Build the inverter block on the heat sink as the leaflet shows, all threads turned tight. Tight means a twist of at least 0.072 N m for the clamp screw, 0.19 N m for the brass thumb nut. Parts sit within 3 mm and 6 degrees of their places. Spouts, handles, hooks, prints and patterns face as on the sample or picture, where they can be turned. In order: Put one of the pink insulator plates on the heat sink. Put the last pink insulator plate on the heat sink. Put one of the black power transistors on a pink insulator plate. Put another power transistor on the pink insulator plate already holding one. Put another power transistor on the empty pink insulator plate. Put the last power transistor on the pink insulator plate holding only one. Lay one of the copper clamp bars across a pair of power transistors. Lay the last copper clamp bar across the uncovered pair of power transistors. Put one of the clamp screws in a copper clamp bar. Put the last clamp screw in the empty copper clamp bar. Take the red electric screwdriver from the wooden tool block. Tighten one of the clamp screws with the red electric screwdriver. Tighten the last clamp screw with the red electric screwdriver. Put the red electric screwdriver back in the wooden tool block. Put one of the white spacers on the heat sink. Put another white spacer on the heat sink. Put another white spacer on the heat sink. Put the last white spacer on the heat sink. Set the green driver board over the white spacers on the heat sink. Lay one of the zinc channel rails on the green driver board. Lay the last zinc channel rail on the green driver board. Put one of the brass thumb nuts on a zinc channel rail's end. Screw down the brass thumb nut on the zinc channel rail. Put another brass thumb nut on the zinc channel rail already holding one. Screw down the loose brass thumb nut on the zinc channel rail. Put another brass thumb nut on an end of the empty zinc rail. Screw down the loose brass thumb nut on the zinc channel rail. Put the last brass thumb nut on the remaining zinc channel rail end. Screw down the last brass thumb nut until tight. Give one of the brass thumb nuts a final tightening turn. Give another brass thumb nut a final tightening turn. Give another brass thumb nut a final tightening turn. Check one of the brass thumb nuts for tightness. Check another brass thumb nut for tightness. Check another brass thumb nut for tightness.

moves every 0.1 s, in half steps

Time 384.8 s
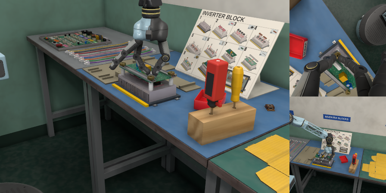C524 R505586505500600500401500511002t500484677i530626656m500510677r470629653e419459555

R500498500500448500500
R500498502500432500500
R498498500500418500500
R500500500500410500500
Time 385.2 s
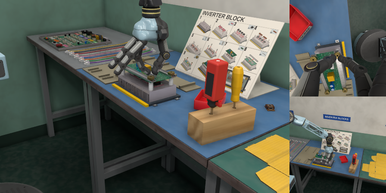C524 R505586505500600500409500458002t500484677i530626656m500510677r470629653e418454548

R500500500500406500500
R500500500502404500500
R500500500502404500500
R500500500500404500500
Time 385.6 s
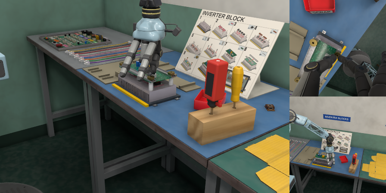C524 R505586505500600500459500409002t500484677i530626656m500510677r470629653e418448537

R500498500500404500500
R500500500500406500500
R500500500502406500500
R498500500502404500500
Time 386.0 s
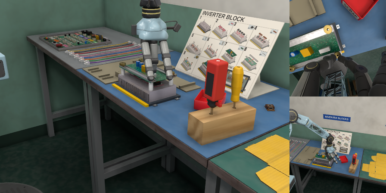C524 R505586505500600500529500404002t500484677i530626656m500510677r470629653e418444528

R500500498500404500500
R500500498500406500500
R500500500502406500500
R500498500502404500500
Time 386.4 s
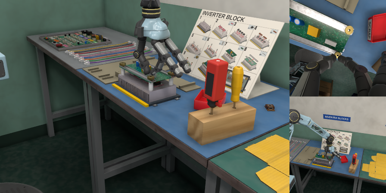C524 R505586505500600500585500447002t500484677i530626656m500510677r470629653e418442518

R498500498500404500500
R500502500500406500500
R500500500500406500500
R500498500502404500500
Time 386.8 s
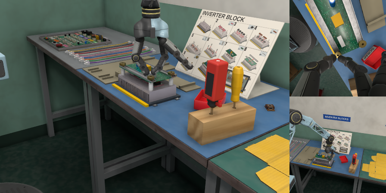C524 R505586505501600500599500516002t500484677i530626656m500510677r470629653e418440510

R498500500502404502500
R500500498500406502500
R500500500500406500500e501500472
R500500502502404500500
